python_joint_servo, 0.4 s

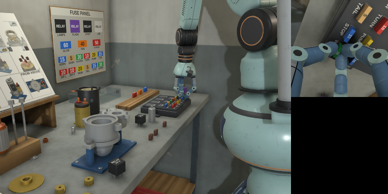R joints 38 29 129 16 17 -54, 279 -234 43, 1 0 -100, 100 1 1, 4, tips 0 -11 145, 6 7 145, -7 7 144. Torso joints 282. Base. Camera -36 836 329, 41 -88 -26, -91 -42 0
arm.servo_j([0.657, 0.500, 2.243, 0.286, 0.295, -0.941])
arm.gripper.move(0.004)
arm.move_thumb(0.000, -0.011, 0.145)
arm.move_index(0.006, 0.007, 0.145)
arm.move_middle(-0.007, 0.007, 0.144)
torso.move(0.282)
base.move(0.000, 0.000, 0.000)

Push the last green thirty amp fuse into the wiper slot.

arm.servo_j([0.658, 0.442, 2.229, 0.233, 0.365, -0.885])
arm.gripper.move(0.009)
arm.move_thumb(0.000, -0.014, 0.144)
arm.move_index(0.010, 0.009, 0.145)
arm.move_middle(-0.010, 0.009, 0.144)
